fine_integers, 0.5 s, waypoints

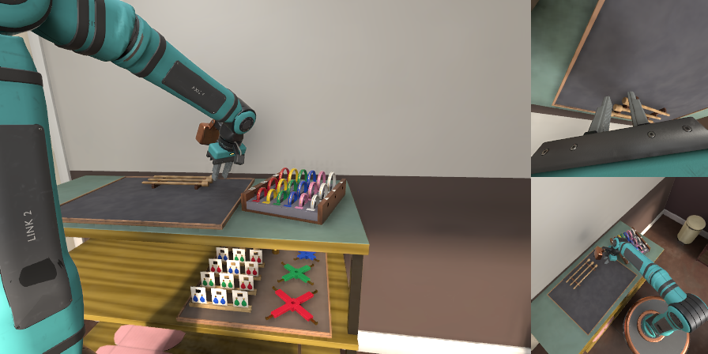R 589 -269 71, 42 28 -86, -55 83 0, 29. Camera -341 -292 314, 95 -13 -27, -14 -99 -3
58938,-26880,7075,-7549,25183,2053,2894

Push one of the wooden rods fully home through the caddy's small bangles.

64765,-22654,6098,-14898,20870,5101,2894
